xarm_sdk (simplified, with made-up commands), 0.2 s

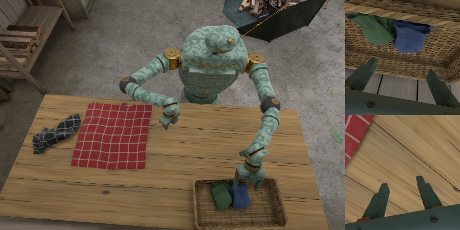R 502 -228 910, 0 -1 -100, -77 64 -1, 50. L 815 152 934, 55 0 -83, 0 100 -1, 90. Base. Camera 978 -192 1900, -48 -2 -88, -6 100 1
right.set_servo_cartesian([501.6, -227.7, 910.0, -179.5, -0.2, -129.5])
right.set_gripper_position(384)
left.set_servo_cartesian([815.2, 152.0, 934.0, -179.7, 33.7, -179.7])
left.set_gripper_position(696)
base.move(0.0, 0.0, 0.0)

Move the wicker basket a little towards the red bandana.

right.set_servo_cartesian([501.4, -227.6, 910.0, -179.5, -0.2, -129.5])
left.set_servo_cartesian([803.0, 148.7, 955.5, -179.9, 30.0, -179.9])
left.set_gripper_position(634)
base.move(-0.1, 0.0, 0.0)
